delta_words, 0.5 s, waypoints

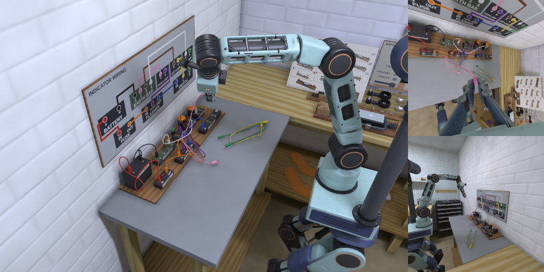R 24 605 959, 5 83 55, 16 -55 82, 11. Base. Camera 1009, 0 63 77, 100 0 0

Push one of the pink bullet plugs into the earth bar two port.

R left 115 down 150 away 58 tipnear 9 cw 1 tipleft 24 close 11 B500500500
